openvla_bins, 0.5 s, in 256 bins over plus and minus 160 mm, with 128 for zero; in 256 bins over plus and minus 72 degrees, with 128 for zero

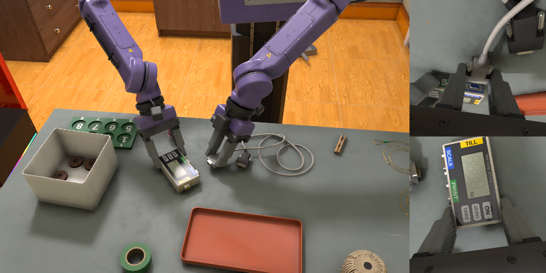R -88 51 952, 30 91 29, -85 39 -35, 60. L 29 49 932, -37 83 42, 56 56 -61, 32. Camera 718, -5 -72 -70

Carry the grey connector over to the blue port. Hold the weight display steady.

128 127 128 128 127 127 134 128 129 128 128 128 128 61
